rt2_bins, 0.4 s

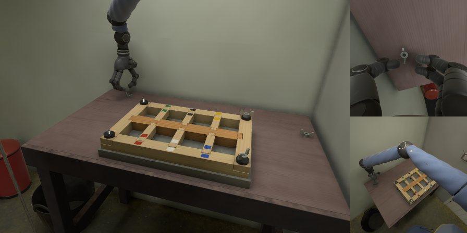R 948 -140 54, 0 0 -100, -84 54 0, 33, tips 0 -30 158, 15 25 160, -15 26 160. Base. Camera -218 -532 499, 89 10 -45, 12 -99 3

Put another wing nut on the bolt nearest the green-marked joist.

0 135 121 123 128 128 149 194 128 124 131 128 132 131 128 132 131 128 128 128
